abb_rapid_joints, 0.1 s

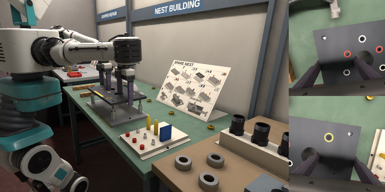R joints 122 85 -122 131 -88 88 69, 321 -351 83, 0 0 -100, -41 -91 0, 99. L joints 107 -10 -110 72 -67 74 52, 428 -112 83, 0 0 -100, -41 -91 0, 97. Torso joints 329. Base. Camera -378 -909 384, 81 51 -30, 53 -85 0
T_ROB_R: MoveAbsJ [122.3,85.0,-122.0,130.7,-88.0,88.2,68.9], vmax, fine, tool0;
T_ROB_R: g_MoveTo 98.9;
T_ROB_L: MoveAbsJ [106.6,-10.2,-109.7,72.5,-66.8,74.3,52.5], vmax, fine, tool0;
T_ROB_L: g_MoveTo 96.9;
Set_torso [329.3];
Set_base [0.0,0.0,0.0];

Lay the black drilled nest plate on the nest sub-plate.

T_ROB_R: MoveAbsJ [122.5,84.6,-121.6,130.6,-87.4,88.7,69.3], vmax, fine, tool0;
T_ROB_R: g_MoveTo 88.7;
T_ROB_L: MoveAbsJ [107.0,-9.6,-109.4,73.3,-66.9,74.0,52.7], vmax, fine, tool0;
T_ROB_L: g_MoveTo 86.9;
Set_base [-0.2,0.0,0.0];
